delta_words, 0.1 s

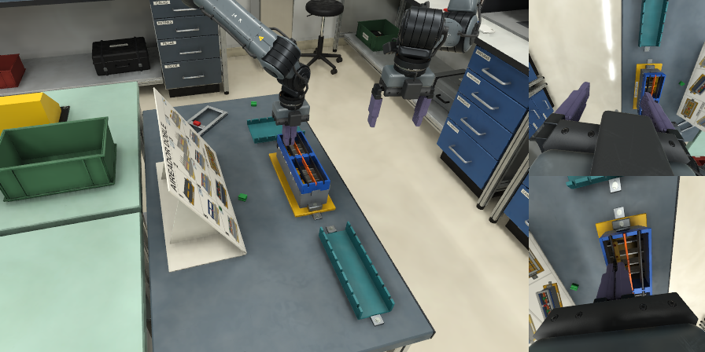R 79 665 893, 0 100 0, 97 0 25, 6. L 303 477 721, 0 100 0, -100 0 -5, 94. Base. Camera 1631, 1 67 74, 100 -1 0

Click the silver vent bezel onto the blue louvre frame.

R left 16 up 15 away 10 cw 2 open 33 L left 1 B500500500
